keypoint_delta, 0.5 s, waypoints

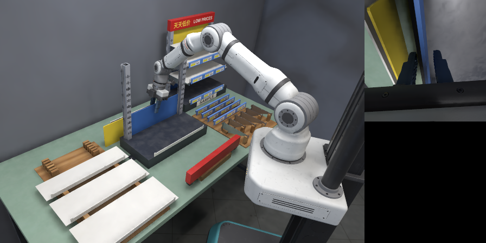R -82 791 1241, -15 98 -14, 72 1 -70, 25. Base. Camera 937, 5 57 82, 100 -8 0

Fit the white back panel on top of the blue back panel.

R509377469515503517522504524 B500500500
